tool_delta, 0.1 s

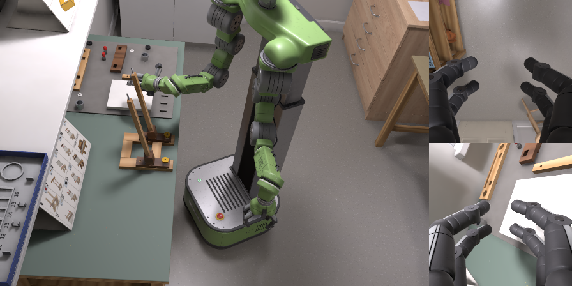R -211 1414 1542, -72 46 52, 66 66 34, 26, tips 18 -21 147, 18 22 146, -18 21 146, -18 -21 146. L 319 1535 943, 0 100 0, 100 0 -3, 59, tips 19 38 146, 18 -38 146, -18 -38 146, -18 38 146. Base. Camera 1579, 7 76 65, 100 -10 0

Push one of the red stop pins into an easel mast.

R517504560480506531501t500500500i500499500m500501500r500499500 L500500500500500500501t500500500i500499500m500500500r500501500 B500500500
